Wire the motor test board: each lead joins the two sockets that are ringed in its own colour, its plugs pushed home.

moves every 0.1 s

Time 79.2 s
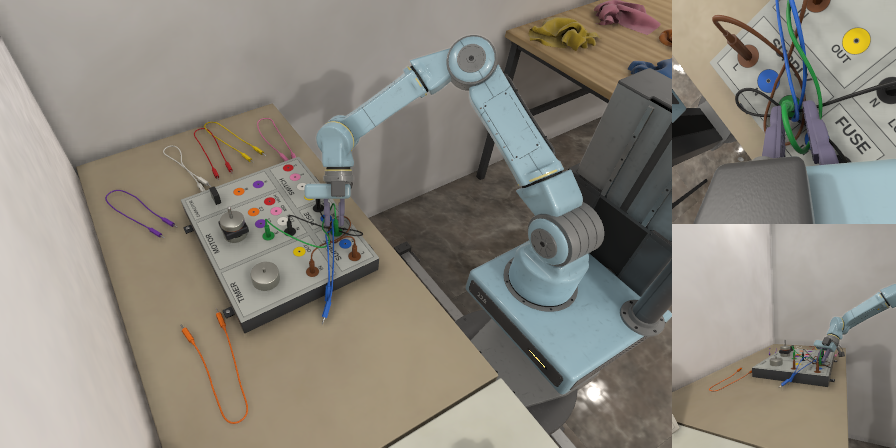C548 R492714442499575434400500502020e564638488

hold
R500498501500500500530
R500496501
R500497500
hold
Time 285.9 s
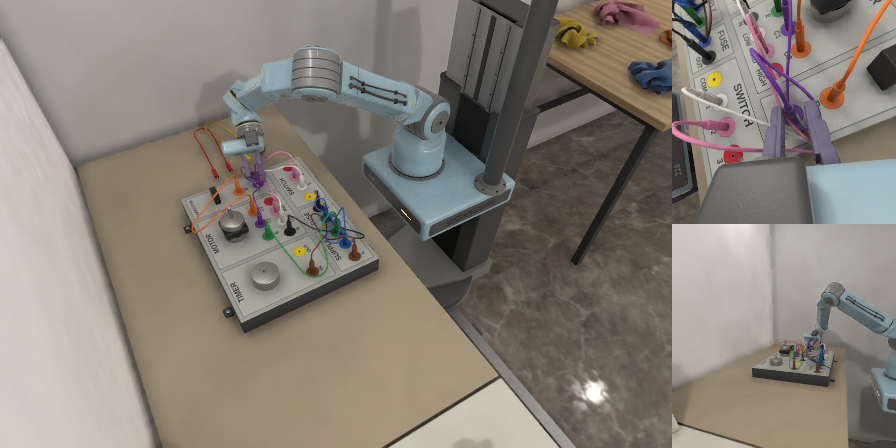C548 R442711483520558421403500476024e482638479

R505498491516501505500
R505499491517500504500e526512459
R506500489518500504500e527521454
R506501487518500505500e528529452
R506503488518500505500e527536454
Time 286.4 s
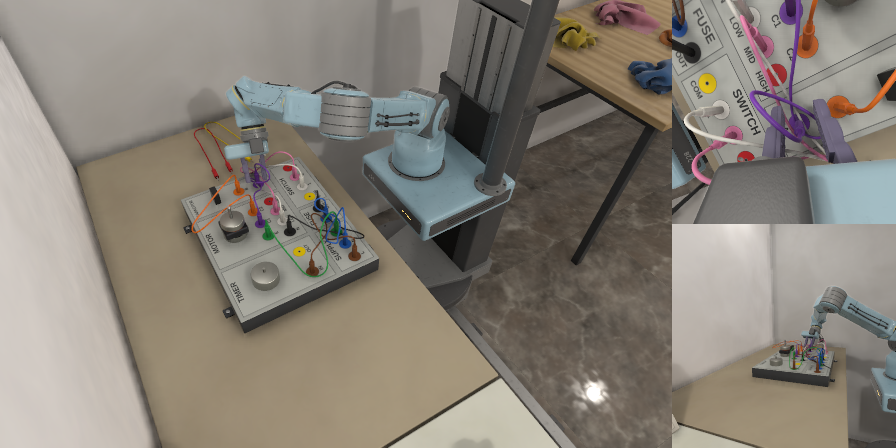C548 R445710477513582444403499476030e496646456

R506506490518500504500e524541459
R505508491518500504500e521544465
R504510493517500504500e519545470
R502510495515500504500e515543477
R501509498514500503492e510542483
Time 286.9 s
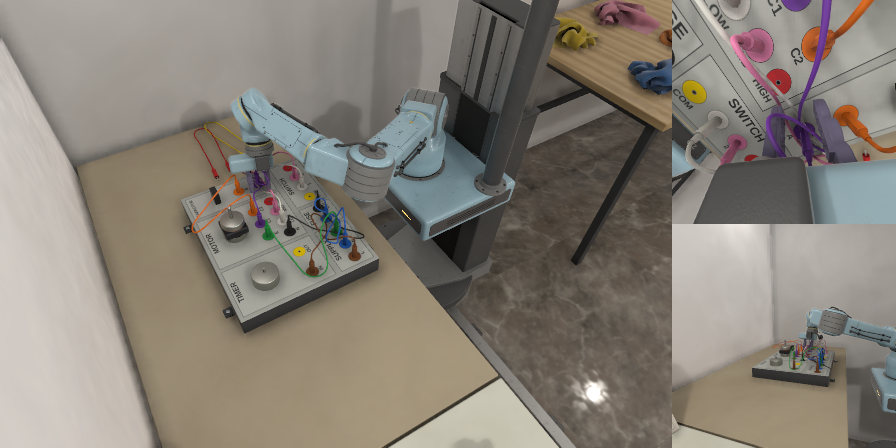C548 R447715473506596472403499476030e507669438

R499507499509500502500
R497505499503500500486
R493503499
R489502498
R486501497
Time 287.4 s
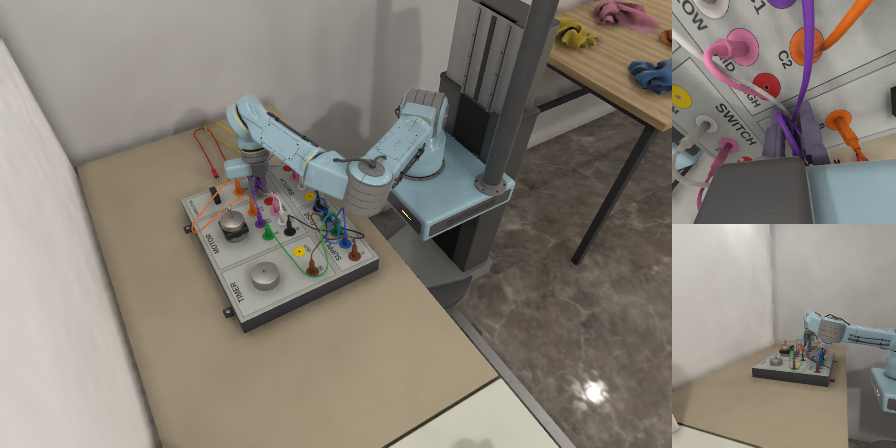C548 R443717472505597478403500476015e507677436

R486500497
R488500497
R491499498
R495497499
R499494500499500501500
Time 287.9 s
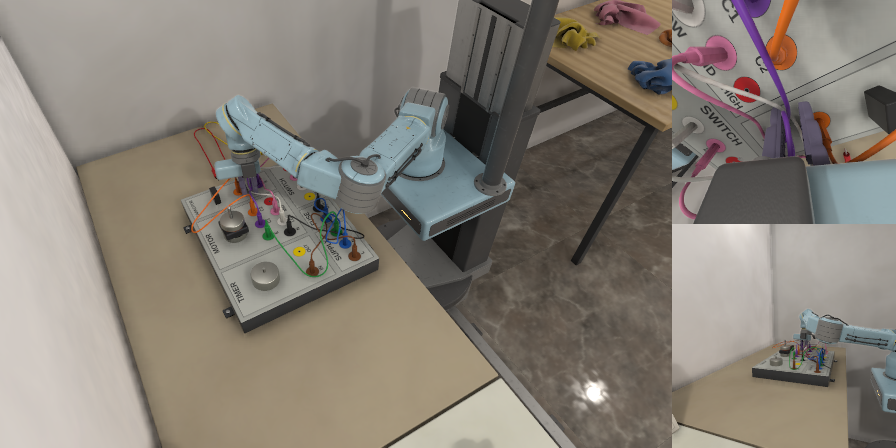C548 R439716471505597477403500476015e503678438

R502489501497500500500
R505485503494500499507
R508483506492500498500
R511482509490500497500
R510485513489499497500
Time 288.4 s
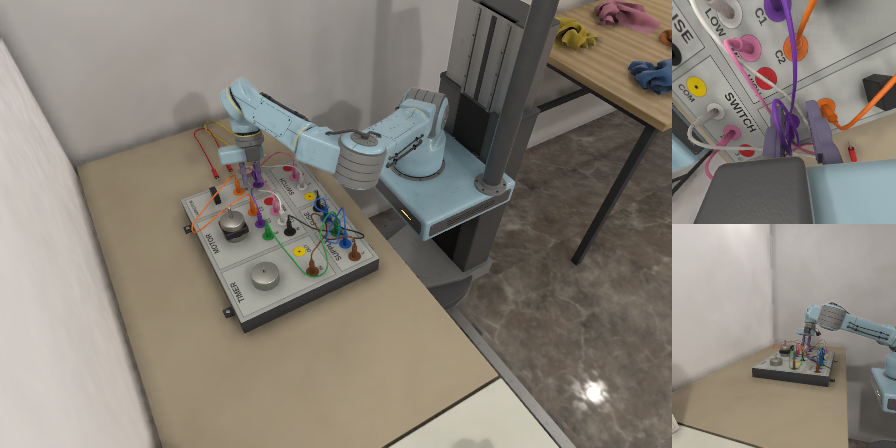C548 R443707474508593464403499476022e503665442

R507489518489500497500
R502493520489500497500
R498497518491500498500
R497500513495500499500
R498501508
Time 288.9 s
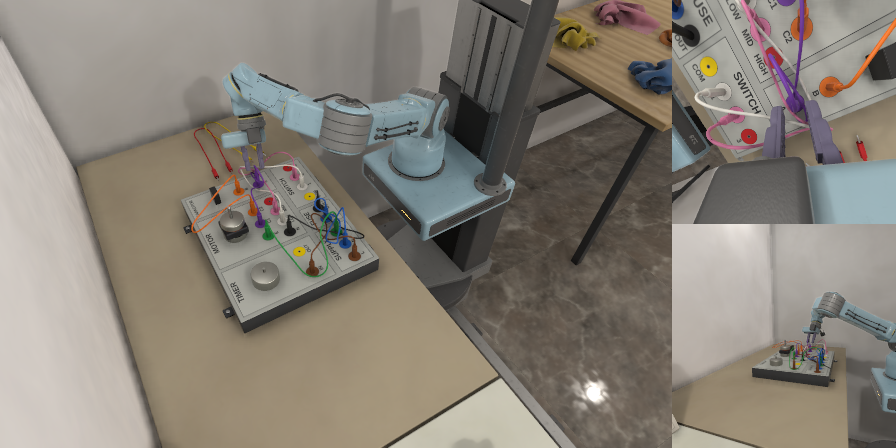C548 R443705483511586451403499476022e496652452

R499500504
hold
hold
R505500496502500500524
R509499491504500501534
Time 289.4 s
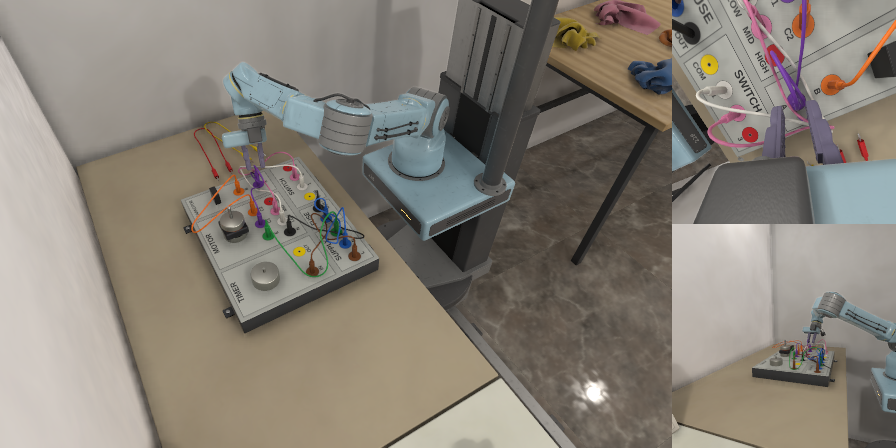C548 R444705483511587452403499476025e496652452

R513499486506500502500
R514500484508500502500
R512505483509500502500
R507509485508500502500
R503514490505500501500
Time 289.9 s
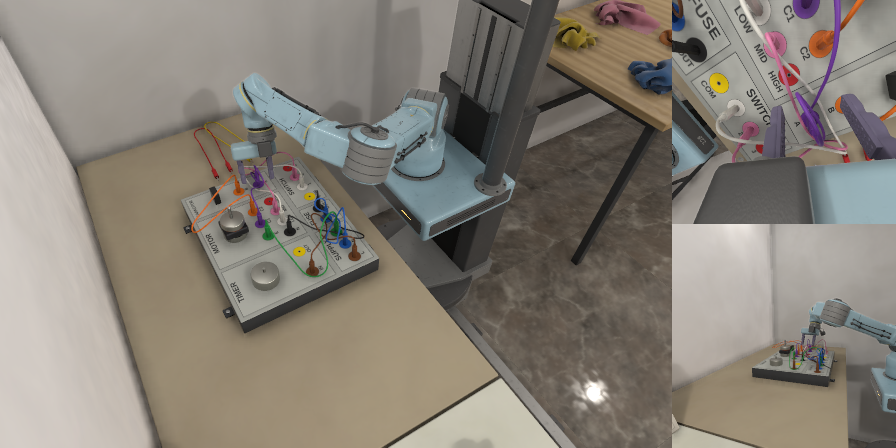C548 R450707475508593465403499476056e508661441

R502517494
R500516498
R500512499
R500506500
R500502500
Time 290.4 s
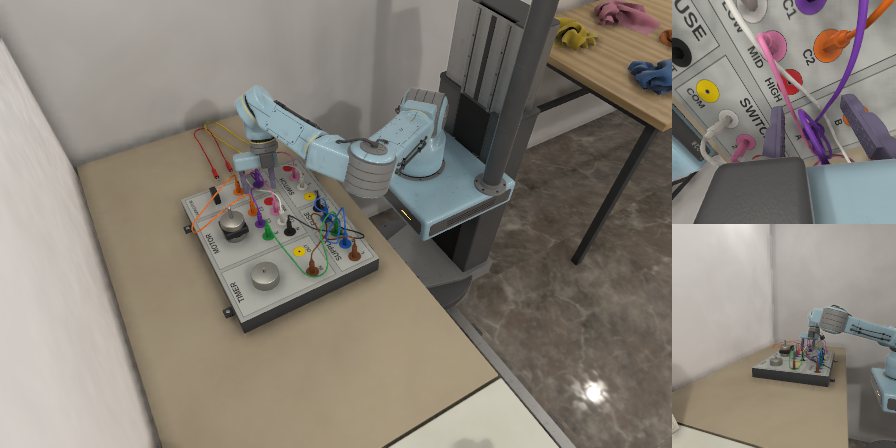C548 R450714474508594466403499476056e508667438

hold
R500500500500500500460
R500500500500500500460
R500500500500500500460
R500500500500500500468
hold
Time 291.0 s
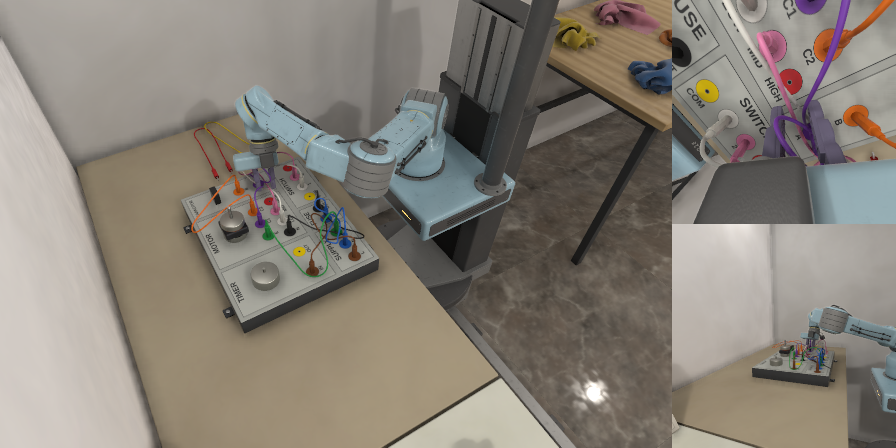C548 R450714474508594466403499476017e508667438

hold
hold
R501500501
hold
R501499502
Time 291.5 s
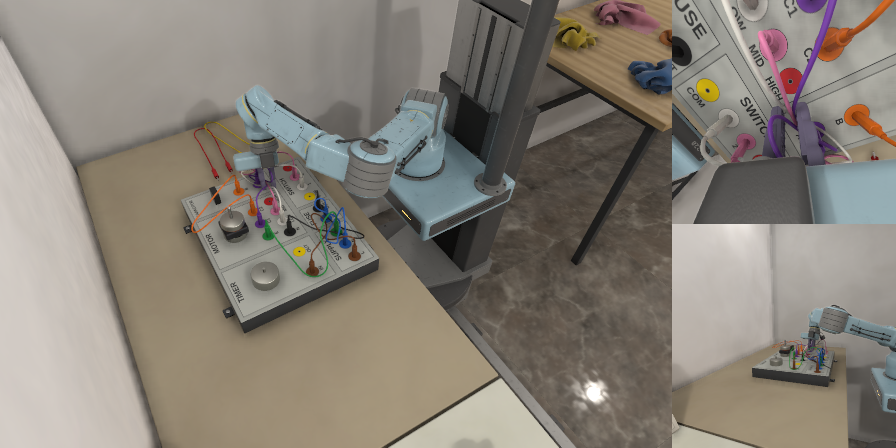C548 R450714474508594466403499476013e508667438

R500498502
R500497502
R499495501499500500517
R498491501498500499500
R496487503495500499500
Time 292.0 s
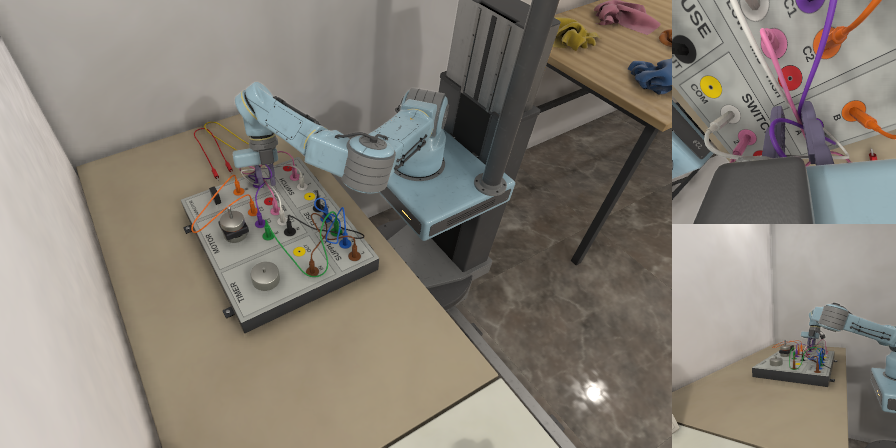C548 R450711475508593464403499476023e507664440

R492484506493500498500
R488485510491500498494
R486490514491500498500
R489495516493500498494
R492499515
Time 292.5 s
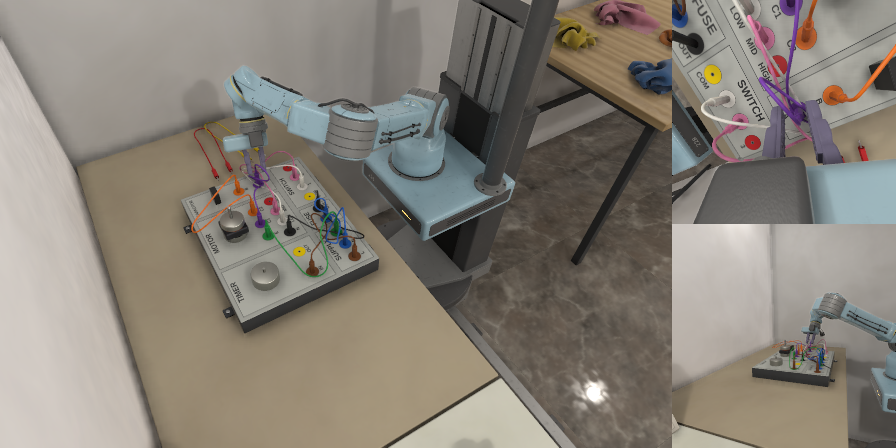C548 R444705481512586451403500476022e498652451

R496501511
R498502506
hold
hold
hold
hold
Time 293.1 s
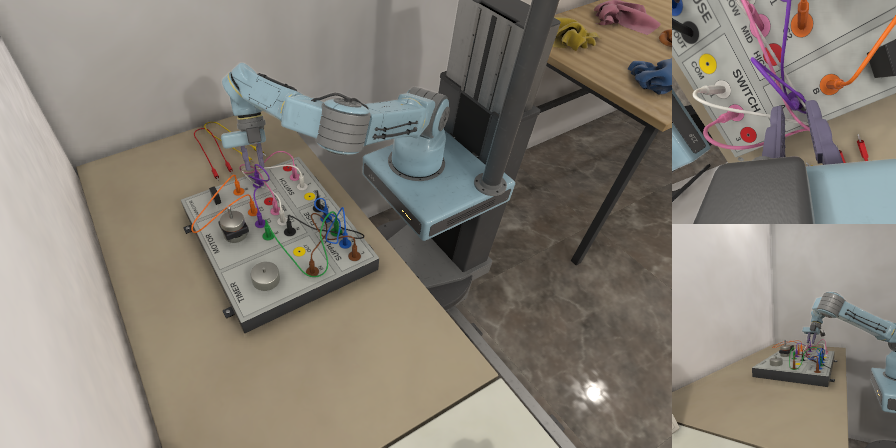C548 R443705484512586451403500476022e495652453

R498504497500500500496
R497507494
R496505495
R497501498
hold
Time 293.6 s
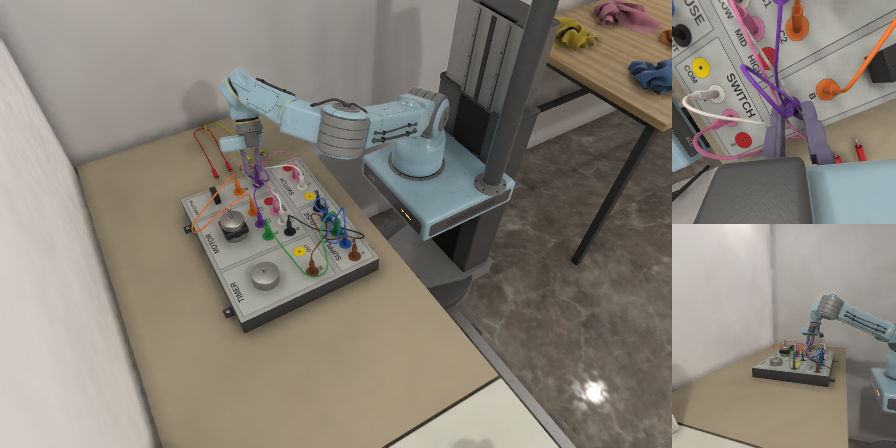C548 R441707482512586451403500476018e495654452

hold
R500500500500500501482
hold
R500500500500500500500
hold
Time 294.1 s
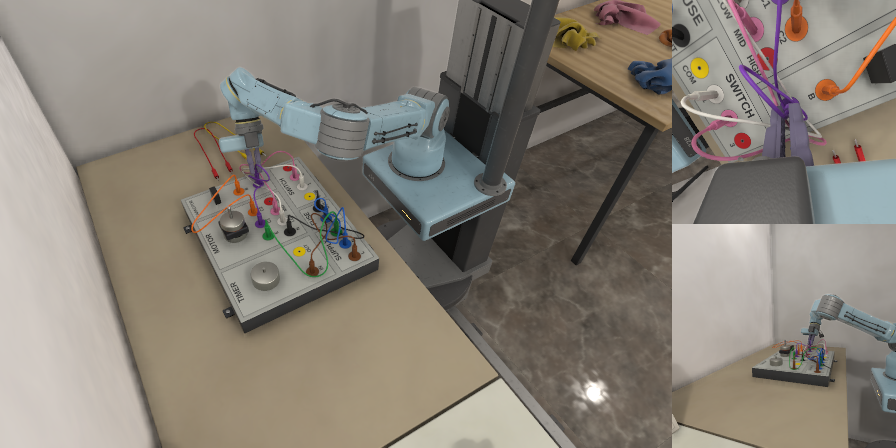C548 R441707482511586451403499476006e495654452

hold
hold
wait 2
R500505500
R500510500
R500512500
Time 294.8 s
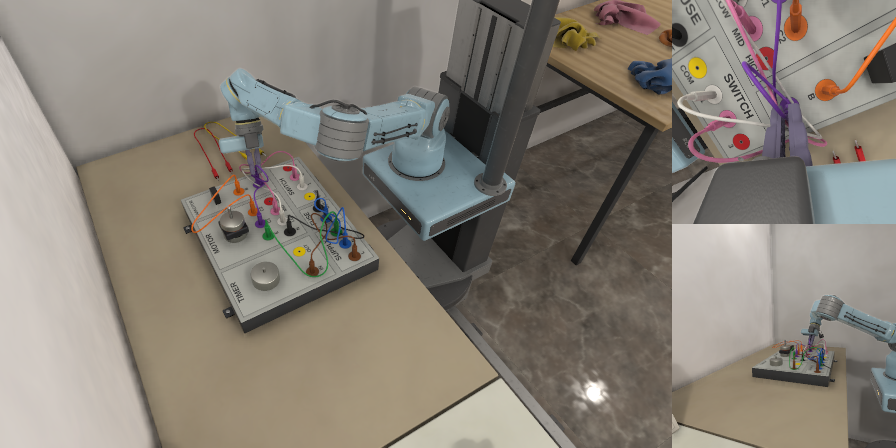C548 R441708482511586450403498476005e494655452

R500510500
R500508500
R500505500
R500504500
hold
hold
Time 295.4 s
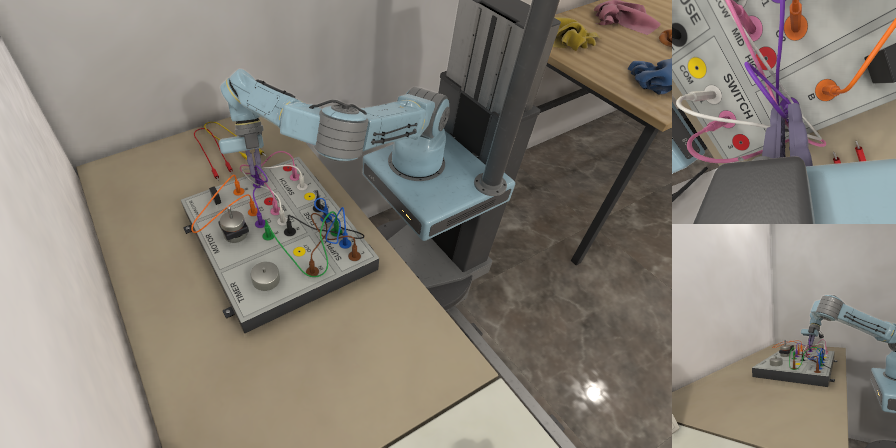C548 R441708482511586450403499476005e494655452

R500504500501500500514
hold
hold
hold
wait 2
R499500501
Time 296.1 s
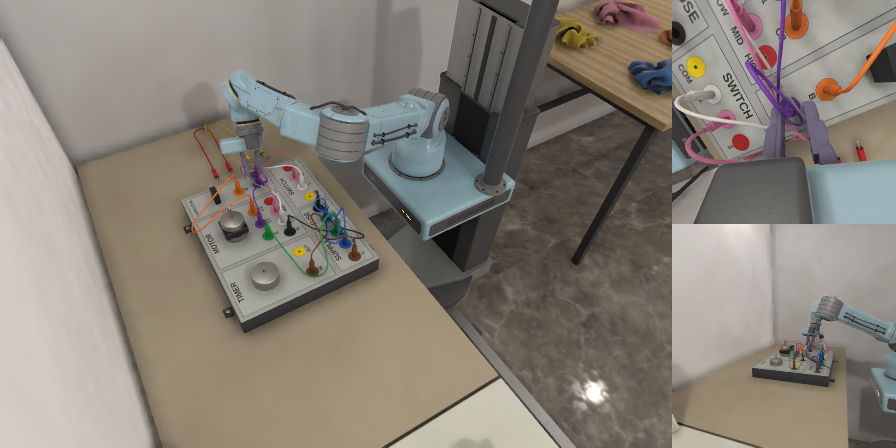C548 R441709482511586451403499476020e494656452

R500498502500499500500
R500493504501496500500
R500489505503492501503
R500488506505488502500
R500487506506484502500
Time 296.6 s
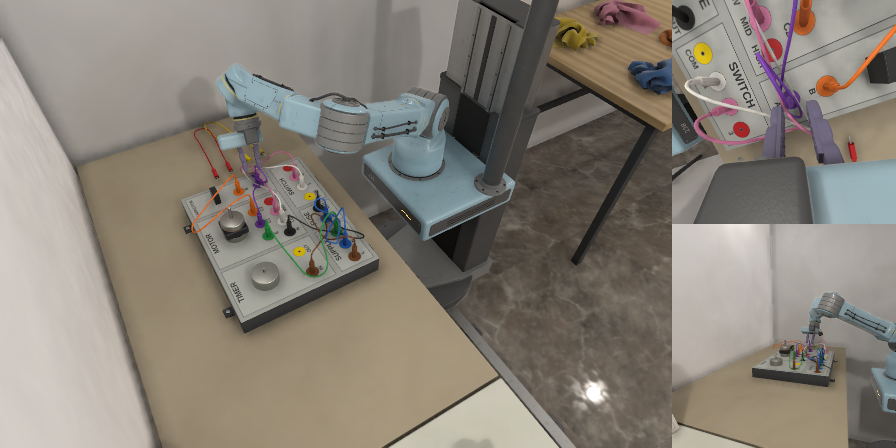C548 R441705484515588456406499465023e495651454

R499487507507483503500
R498487507507483503500
R497488507506482504500
R496488507505482504500
R496488507505482504500
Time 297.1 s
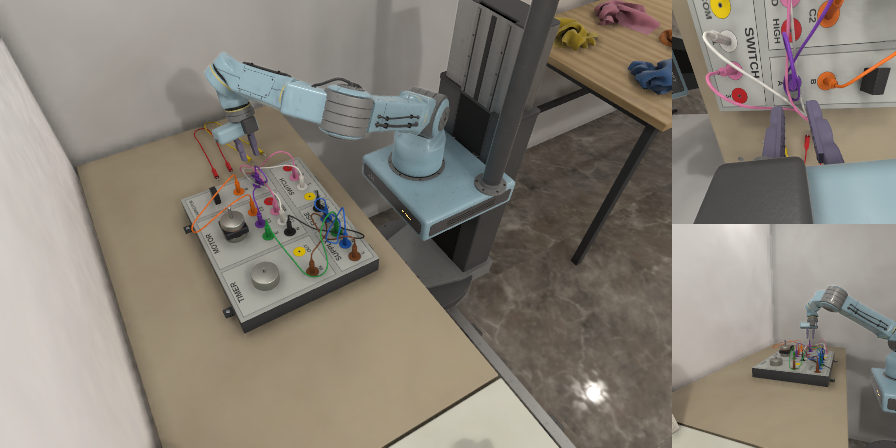C548 R440698488521594473423499436023e497645457

R495489507506482505500
R494489508505482506500
R494490508504483506500
R493490508504483506500
R492491508504483506500
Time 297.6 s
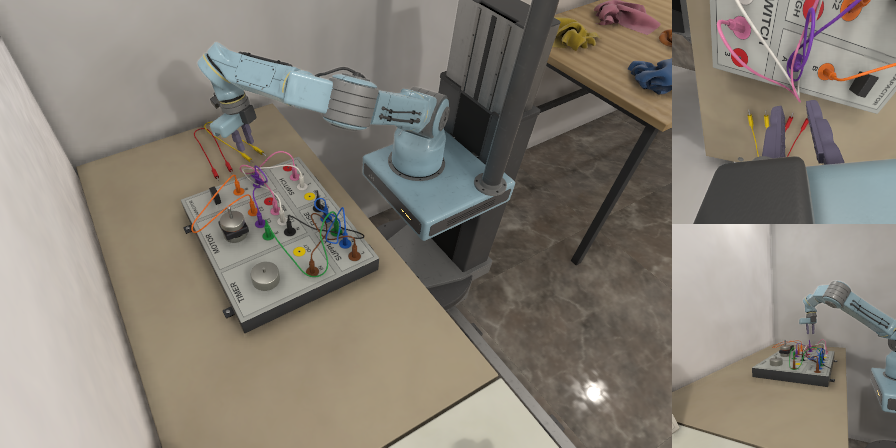C548 R437692492517598488448498414023e499640458

R491493509504482506500
R490494510503482506500
R490496510502483507500
R490497511502483507500
R491497511502482507500
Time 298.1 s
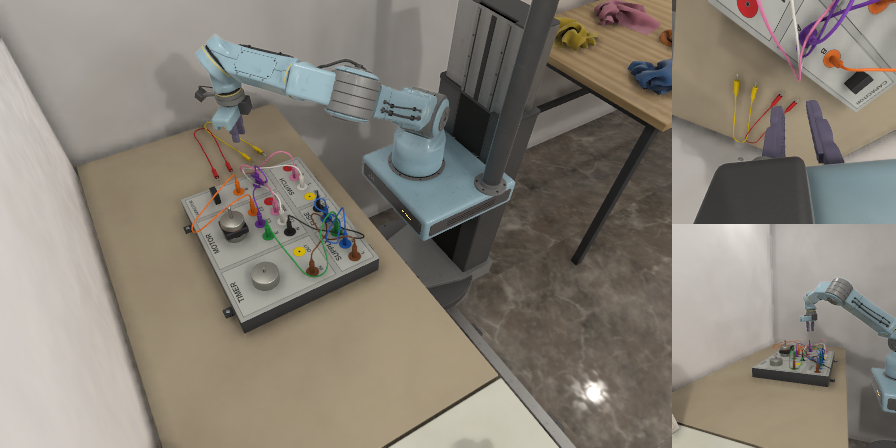C548 R431689498506600498480499402023e500637460

R490498511501482507500
R490499511500483507500
R490499511500483507500
R490499511500482507500
R490500510499482508500
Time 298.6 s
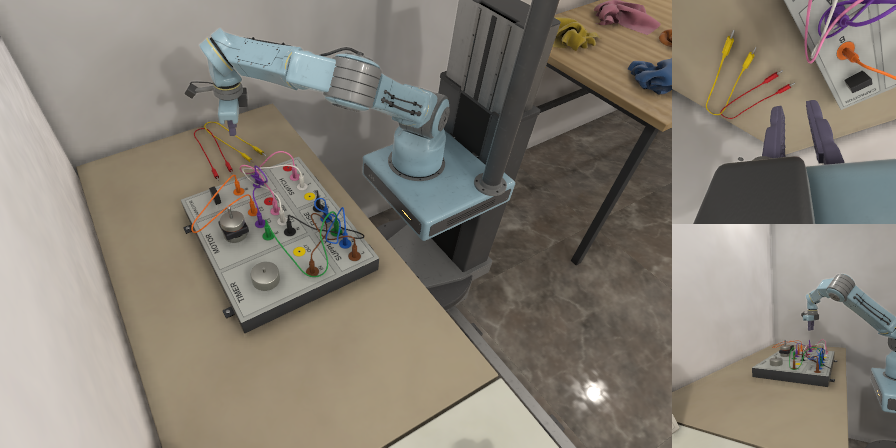C548 R426688504493600498513499401023e500633464

R490502510498483507500
R490502510498483507500
R490504510498483507500
R492505508498484506500
R495503505498490504500
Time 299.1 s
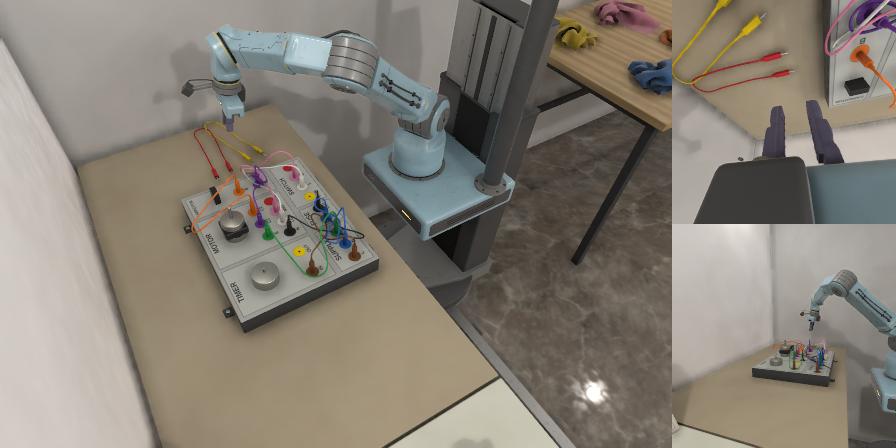C548 R421690509482598491544500410023e499627472

R498501502
hold
hold
R497503503499493502500
R493507506497485505500
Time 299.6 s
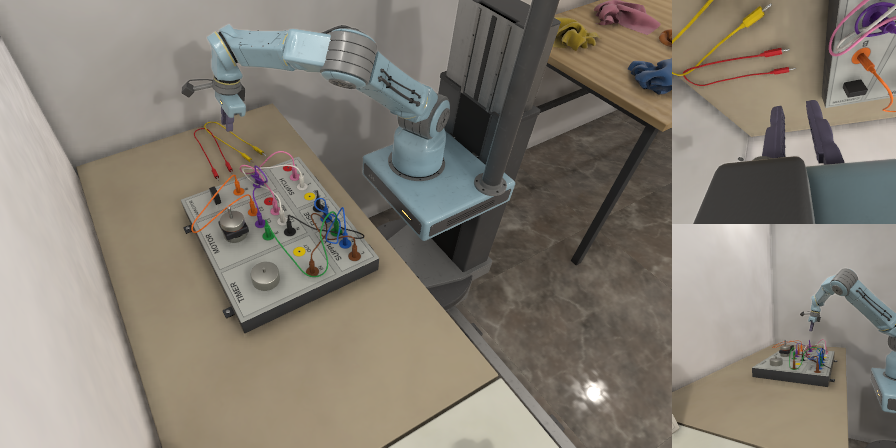C548 R420691510480597488551499414023e498626474

R492509508496482506500
R493510507496482505500
R494511506495482505500
R494512505494483505500
R495512504494483504500
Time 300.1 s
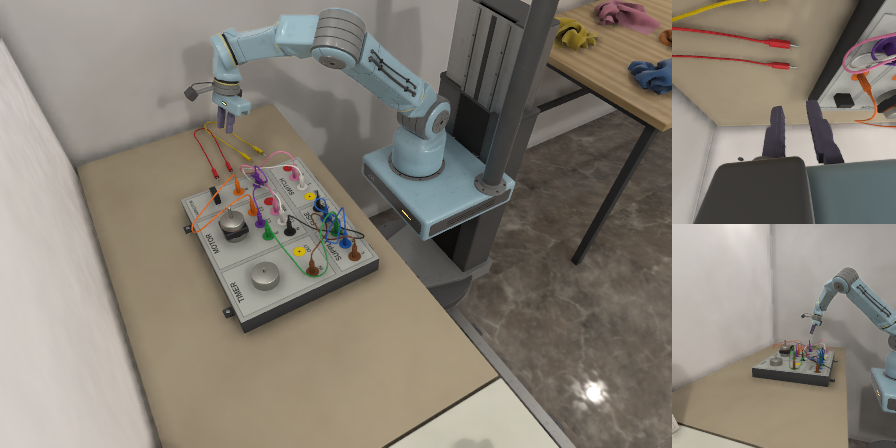C548 R416697513477593472576500436023e493622487

R495512504494482504500
R496513504494482504500
R497514503494483504500
R497513502493483503500e483508519
R497513502493482502500e481510520
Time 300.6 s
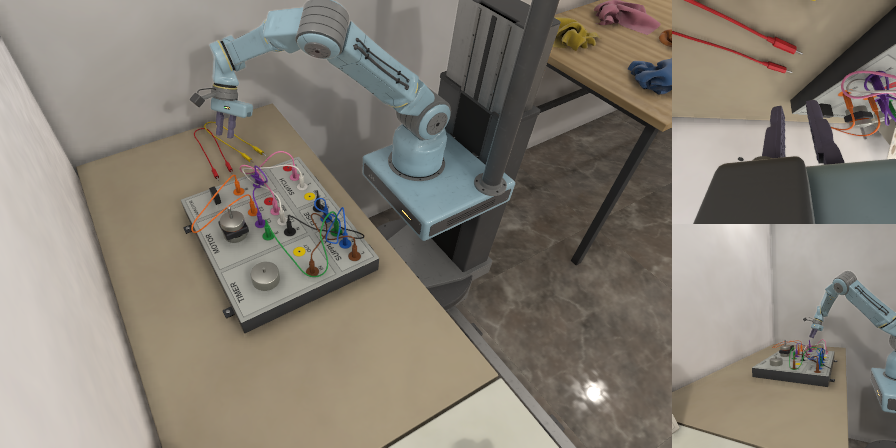C548 R414703515482587454593500464023e484623499

R496514502493482502500
R497513502493482502500
R498514502493483501500
R498513502493483500500
R497514502493482500500
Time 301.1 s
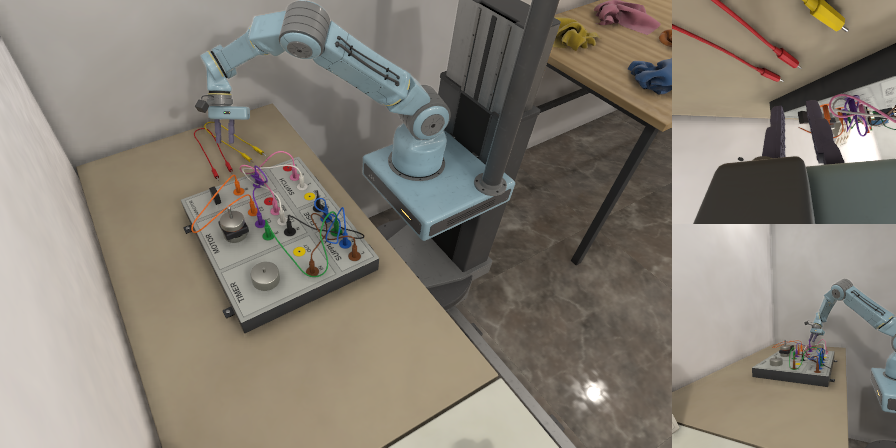C548 R412711516498580440600500497023e474630511

R497514502493482500500
R498514501493482499500
R499513501493482498500
R499514500492482498500
R499514500493483498500
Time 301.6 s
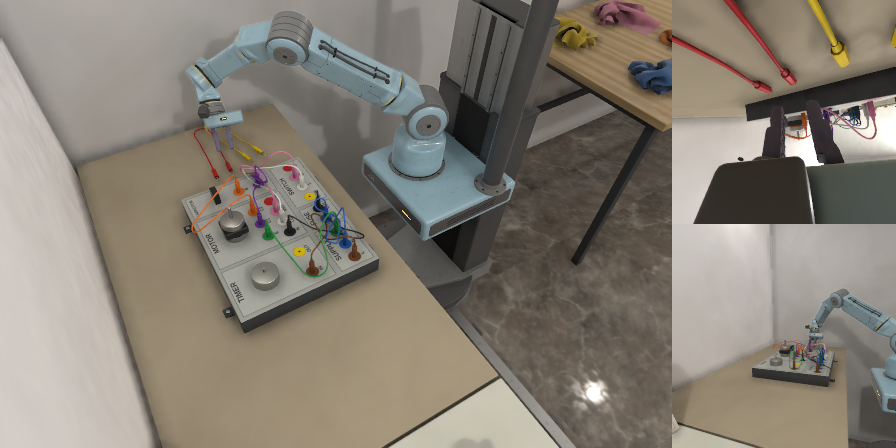C548 R411718517521571433595500531023e465641523

R500511499495486498500
R500507499496490499500
R500504500498495499500
R500502500
hold
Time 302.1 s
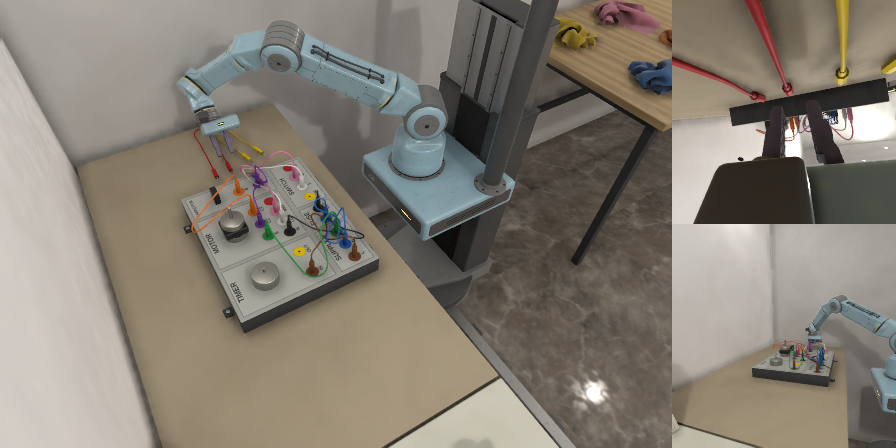C548 R411722517533567433589500545023e461648527

hold
hold
R502503494
R503506489
R503510488
